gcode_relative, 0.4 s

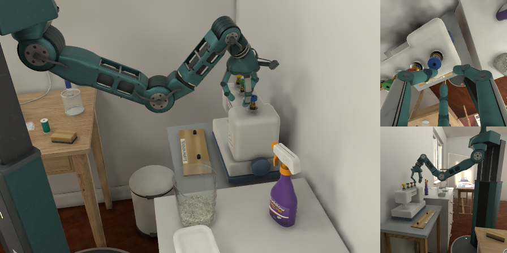R 478 -382 300, 0 0 -100, -98 18 0, 40, tips 0 -23 150, 27 16 152, -27 15 152. Base. Camera -476 -979 909, 64 55 -53, 62 -78 -5

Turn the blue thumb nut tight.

G91 G1 X9.6 Y-15.7 Z-0.5 A0.0 B0.0 C0.0 S48.6
M100 (thumb) 0.0 -4.7 0.2
M100 (base) 0.2 0.0 0.0
